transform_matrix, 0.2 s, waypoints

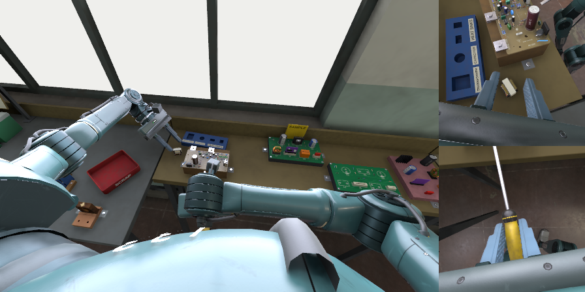R 289 131 885, 24 15 -96, 38 -93 -5, 22. L 500 342 857, -8 -69 -72, -95 27 -16, 38. Base. Head 19 48. Camera 103 26 1381, 63 22 -75, 33 -95 0
right matrix: 0.896 0.375 0.239 0.289 0.348 -0.925 0.151 0.131 0.278 -0.052 -0.959 0.885; gripper: 0.022
left matrix: -0.302 -0.950 -0.077 0.500 -0.674 0.270 -0.688 0.342 0.674 -0.156 -0.722 0.857; gripper: 0.038
base: 0.000 0.000 0.000
head: 0.333 0.841

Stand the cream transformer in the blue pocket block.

right matrix: 0.896 0.375 0.238 0.289 0.348 -0.925 0.151 0.131 0.277 -0.052 -0.959 0.885; gripper: 0.000
left matrix: -0.421 -0.894 -0.152 0.500 -0.668 0.419 -0.615 0.341 0.613 -0.157 -0.774 0.856
